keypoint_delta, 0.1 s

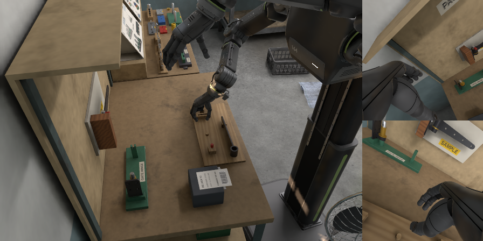R 51 833 938, 1 98 -19, -100 1 1, 31, tips 13 18 105, 20 61 106, 5 61 105, -9 34 56, -18 33 50. L -2 367 631, 0 100 0, 96 0 29, 81, tips 13 10 103, 18 -89 104, 3 -90 105, -11 -90 102, -24 -88 86. Base. Camera 941, -3 67 74, 100 4 0

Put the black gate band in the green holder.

R555511479508499494499499488t500500500l500500500 L500500500500500500500500500 B500500500
